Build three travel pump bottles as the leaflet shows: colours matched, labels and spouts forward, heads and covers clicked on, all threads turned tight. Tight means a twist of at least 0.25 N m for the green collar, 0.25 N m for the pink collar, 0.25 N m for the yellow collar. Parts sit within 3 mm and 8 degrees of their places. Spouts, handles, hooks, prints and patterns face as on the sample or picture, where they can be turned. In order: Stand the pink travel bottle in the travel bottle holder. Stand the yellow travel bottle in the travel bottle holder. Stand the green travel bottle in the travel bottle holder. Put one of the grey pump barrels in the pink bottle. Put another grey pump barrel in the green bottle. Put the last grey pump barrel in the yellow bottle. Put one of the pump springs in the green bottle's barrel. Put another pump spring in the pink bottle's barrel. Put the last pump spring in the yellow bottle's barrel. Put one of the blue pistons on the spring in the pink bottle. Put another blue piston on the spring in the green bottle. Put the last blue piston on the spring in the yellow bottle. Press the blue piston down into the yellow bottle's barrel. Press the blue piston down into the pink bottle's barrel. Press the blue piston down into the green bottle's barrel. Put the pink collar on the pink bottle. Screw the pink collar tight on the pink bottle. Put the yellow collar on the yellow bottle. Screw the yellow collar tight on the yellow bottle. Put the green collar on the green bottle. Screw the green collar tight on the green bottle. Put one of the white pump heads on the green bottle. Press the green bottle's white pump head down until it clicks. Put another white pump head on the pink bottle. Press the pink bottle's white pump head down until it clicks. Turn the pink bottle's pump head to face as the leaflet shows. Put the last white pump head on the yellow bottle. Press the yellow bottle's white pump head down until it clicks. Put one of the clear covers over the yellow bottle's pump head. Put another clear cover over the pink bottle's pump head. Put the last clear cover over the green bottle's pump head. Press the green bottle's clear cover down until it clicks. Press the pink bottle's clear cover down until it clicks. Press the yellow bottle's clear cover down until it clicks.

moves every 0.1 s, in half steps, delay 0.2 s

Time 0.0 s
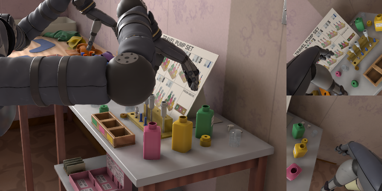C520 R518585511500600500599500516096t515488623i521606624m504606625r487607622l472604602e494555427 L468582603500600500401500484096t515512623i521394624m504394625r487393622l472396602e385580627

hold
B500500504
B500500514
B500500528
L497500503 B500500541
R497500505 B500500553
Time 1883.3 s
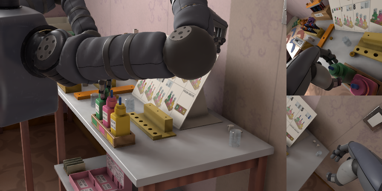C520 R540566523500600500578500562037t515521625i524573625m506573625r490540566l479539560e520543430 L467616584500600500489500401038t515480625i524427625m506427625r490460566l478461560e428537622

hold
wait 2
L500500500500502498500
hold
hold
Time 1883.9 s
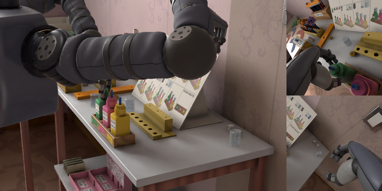C520 R540566523500600500578500562037t515521625i524573625m506573625r490540566l479539560e520543430 L467616584500600500488500401038t515480625i524427625m506427625r490460566l478461560e428537622

hold
hold
L500500500500498500500
hold
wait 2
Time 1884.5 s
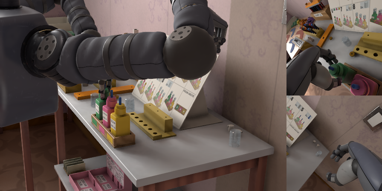C520 R540566523500600500578500562037t515521625i524573625m506573625r490540566l479539560e520543430 L467616584500600500488500401038t515480625i524427625m506427625r490460566l478461560e427537622

hold
hold
L500500498500500502500
hold
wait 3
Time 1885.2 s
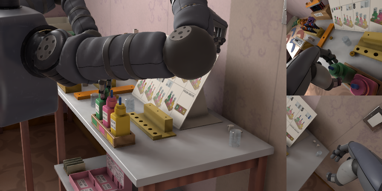C520 R540566523500600500578500562037t515521625i524573625m506573625r490540566l479539560e520543430 L467616584499600500489500401038t515480625i524427625m506427625r490460566l478461560e428538622

hold
hold
L499498502501500498500
hold
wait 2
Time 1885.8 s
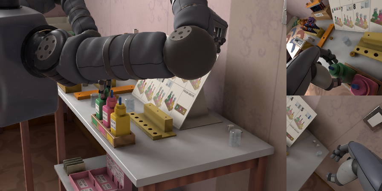C520 R541566523500600500578500562037t515521625i524573625m506573625r490540566l479539560e520543430 L467616584500600500489501401038t515480625i524427625m506427625r490460566l478461560e428537622

hold
hold
L502500500498500500500
hold
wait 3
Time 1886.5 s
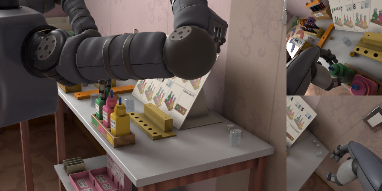C520 R540566523500600500578500562037t515521625i524573625m506573625r490540566l479539560e520543430 L467616584500600500489500401038t515480625i524427625m506427625r490460566l478461560e427537622

hold
L498502499500500502500
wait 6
L500498500
hold
hold
